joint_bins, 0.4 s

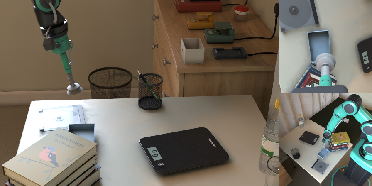R joints 82 22 22 115 -12 9 -71, 107 -391 178, 0 -20 -98, 0 -98 20, 40. Torso joints 792. Camera -1023 -500 806, 87 -5 -49, -6 -100 0

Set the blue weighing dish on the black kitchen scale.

128 128 128 128 129 128 127 255 99
